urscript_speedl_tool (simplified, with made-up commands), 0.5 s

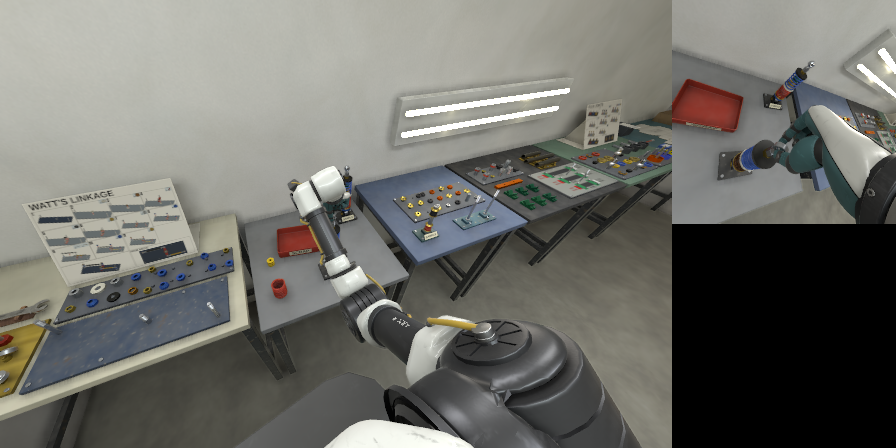R -13 503 576, 0 100 -1, 16 1 99, 0, tips 16 36 124, 16 58 125, 6 44 73, -10 40 65, -21 39 59. Base. Head -32 43. Camera 807, 0 68 73, 100 0 0

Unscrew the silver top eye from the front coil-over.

speedl(in_tool([0.000, 0.000, -0.004, 0.00, 0.00, -1.92]), a=5)
rq_move(255)
set_thumb([0.000, 0.008, -0.003])
set_index([0.001, -0.004, -0.001])
set_middle([0.000, 0.000, -0.008])
set_ring([0.000, 0.000, -0.008])
set_little([0.000, 0.000, -0.005])
set_base([0.000, 0.000, 0.000])
set_head([0.00, 0.00])
